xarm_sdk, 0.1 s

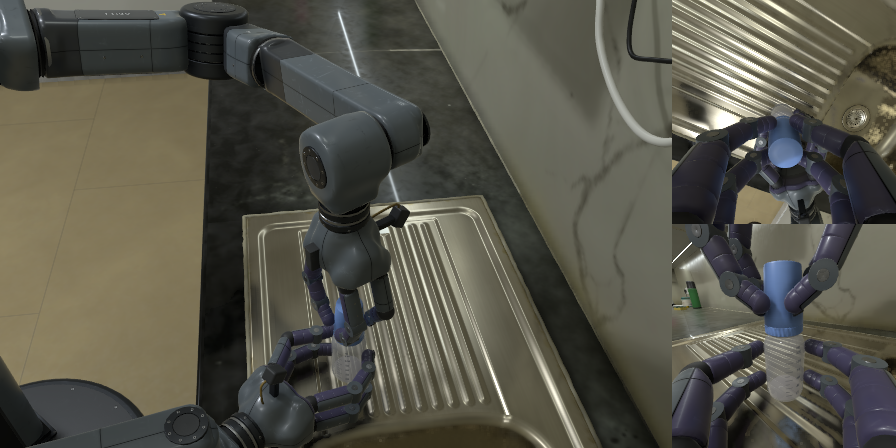R 629 363 39, 10 99 -9, 99 -11 0, 48, tips 22 -33 175, 22 35 176, -22 34 176, -22 -33 175. L 629 366 121, 4 0 -100, 94 -34 4, 14, tips 25 15 174, 22 -18 175, -22 -15 174, -22 16 175. Camera 945 -70 785, -45 58 -68, 79 61 0
right.set_servo_cartesian([628.8, 362.6, 39.2, 179.2, -84.8, 84.8])
right.set_gripper_position(269)
right.move_thumb(21.8, -32.5, 175.1)
right.move_index(22.1, 34.5, 175.8)
right.move_middle(-22.1, 34.3, 175.6)
right.move_ring(-22.1, -32.8, 175.2)
left.set_servo_cartesian([629.5, 366.3, 121.2, 177.8, -1.1, 70.0])
left.set_gripper_position(80)
left.move_thumb(25.2, 15.0, 174.0)
left.move_index(22.1, -18.4, 174.5)
left.move_middle(-22.1, -15.1, 174.0)
left.move_ring(-22.1, 16.5, 174.6)

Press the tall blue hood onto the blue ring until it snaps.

right.set_servo_cartesian([629.0, 362.9, 38.8, 179.6, -84.9, 84.4])
right.set_gripper_position(348)
right.move_thumb(21.8, -43.6, 175.1)
right.move_index(22.1, 44.0, 175.8)
right.move_middle(-22.1, 44.4, 175.6)
right.move_ring(-22.1, -43.8, 175.2)
left.set_servo_cartesian([630.0, 366.3, 121.9, 177.6, -1.1, 70.2])
left.set_gripper_position(180)
left.move_thumb(23.6, 28.5, 174.5)
left.move_index(22.1, -30.4, 175.0)
left.move_middle(-22.1, -28.7, 174.5)
left.move_ring(-22.1, 29.0, 175.1)
